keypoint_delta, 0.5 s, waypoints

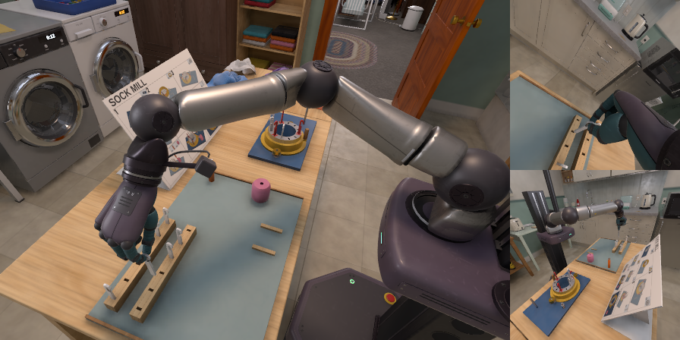R -165 448 259, -1 100 0, -36 -1 -93, 0, tips 15 40 124, 16 54 125, 7 44 65, -9 41 57, -21 40 52. Base. Camera 624, 5 67 74, 100 -7 0

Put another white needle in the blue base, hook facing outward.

R579430628502499495493499500t502508498i501492497m500501498r500500500l500501499 B500500500
